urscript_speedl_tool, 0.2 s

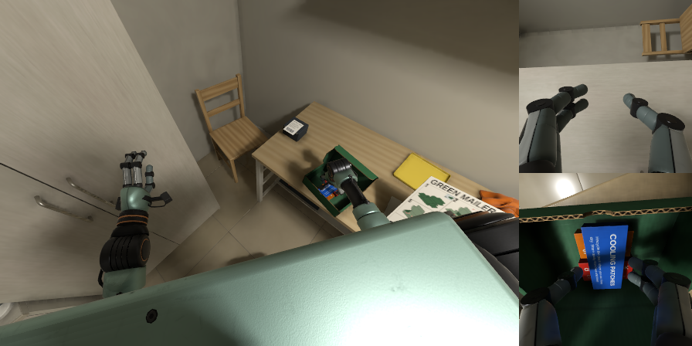R 367 796 411, 25 96 16, -56 0 83, 65, tips 0 -41 145, 12 40 146, -12 40 146. L -327 407 284, -17 -4 99, -11 99 2, 50, tips 0 34 146, 12 -33 146, -12 -33 146. Base. Camera 858, 0 85 52, 100 0 0

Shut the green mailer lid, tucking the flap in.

speedl(in_tool([-0.021, -0.005, -0.117, 0.00, 0.00, 0.00]), a=5) # right
rq_move(123) # right
set_thumb([0.000, 0.000, 0.000]) # right
set_index([0.000, 0.000, 0.000]) # right
set_middle([0.000, 0.000, 0.000]) # right
speedl(in_tool([0.000, 0.000, 0.000, 0.00, 0.00, 0.00]), a=5) # left
rq_move(153) # left
set_thumb([0.000, 0.000, 0.000]) # left
set_index([0.000, 0.000, 0.000]) # left
set_middle([0.000, 0.000, 0.000]) # left
set_base([0.000, 0.000, 0.00])
